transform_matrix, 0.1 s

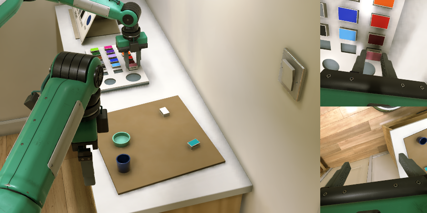R 438 -244 328, 0 0 -100, 0 100 0, 110. L 575 545 40, 0 0 -100, 98 18 0, 33. Camera 505 -909 974, 9 78 -62, 99 -13 -1
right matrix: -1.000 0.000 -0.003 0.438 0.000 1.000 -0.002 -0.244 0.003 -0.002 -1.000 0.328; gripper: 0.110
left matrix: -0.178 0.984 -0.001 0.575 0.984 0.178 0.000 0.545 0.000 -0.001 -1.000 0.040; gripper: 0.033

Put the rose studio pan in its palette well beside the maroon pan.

right matrix: -1.000 0.000 -0.001 0.438 0.000 1.000 -0.001 -0.244 0.001 -0.001 -1.000 0.328
left matrix: -0.178 0.984 -0.001 0.575 0.984 0.178 0.001 0.545 0.001 -0.001 -1.000 0.036; gripper: 0.025
